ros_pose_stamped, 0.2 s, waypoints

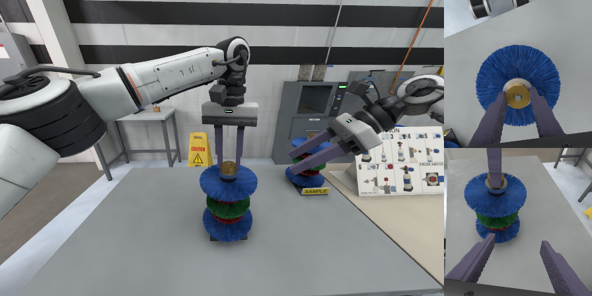R 544 -164 253, 18 68 -71, 97 -25 0, 78. L 519 22 248, 0 0 -100, 8 100 0, 38. Base. Camera 162 8 468, 90 8 -43, 9 -100 0
right_pose: {position: {x: 0.5440, y: -0.1640, z: 0.2527}, orientation: {x: -0.730, y: -0.566, z: -0.304, w: 0.233}}
right_gripper: {position: 0.0777}
left_pose: {position: {x: 0.5190, y: 0.0224, z: 0.2477}, orientation: {x: -0.041, y: -0.999, z: 0.001, w: 0.001}}
left_gripper: {position: 0.0384}
base: {forward: 0.0000, left: 0.0000, turn_left: 0.000}

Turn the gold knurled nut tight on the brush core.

right_pose: {position: {x: 0.5438, y: -0.1638, z: 0.2528}, orientation: {x: -0.730, y: -0.566, z: -0.304, w: 0.233}}
left_pose: {position: {x: 0.5183, y: 0.0225, z: 0.2477}, orientation: {x: -0.051, y: -0.999, z: 0.001, w: 0.002}}
left_gripper: {position: 0.0784}
base: {forward: -0.0001, left: 0.0000, turn_left: 0.000}
